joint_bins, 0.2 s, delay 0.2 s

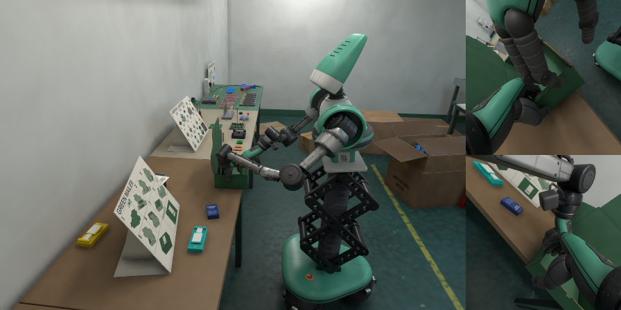R joints 47 4 -64 106 8 -91 51, 434 131 100, 8 3 -100, 94 32 8, 60, tips 15 9 124, 21 85 125, 4 84 125, -12 85 122, -28 87 109. L joints 49 30 -38 79 73 -82 -67, 543 139 39, 11 8 -99, 2 100 9, 4, tips 16 -40 122, 21 -59 125, 4 -59 124, -12 -58 121, -28 -58 109. Torso joints 258. Base. Camera 319 1517 824, 13 -90 -41, -99 -14 0

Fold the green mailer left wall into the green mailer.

126 129 127 126 126 132 129 161 128 128 128 128 128 128 128 128 128 128 128 128 128 128 128 128 128 128 127 128 128 128 0 128 128 128 128 128 128 128 128 128 128 128 128 128 128 128 128 128 128 128
